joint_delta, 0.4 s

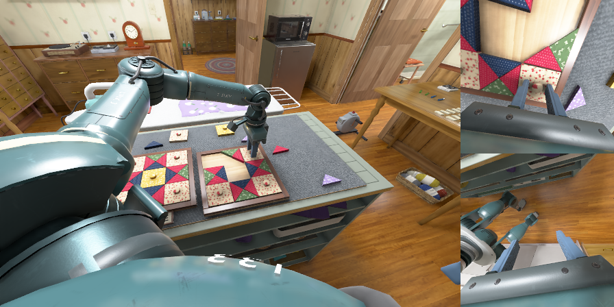R joints 110 52 -102 113 -64 88 4, 374 -184 175, -19 13 -97, 81 -55 -23, 75. L joints 96 47 -110 85 -85 74 -2, 519 286 41, 0 0 -100, 62 79 0, 33. Torso joints 398. Base. Head 38 43. Camera 94 52 471, 57 46 -68, 62 -78 0

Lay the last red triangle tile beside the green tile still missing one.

R500500500500500500499500 L512484510481512521495516 B500500500
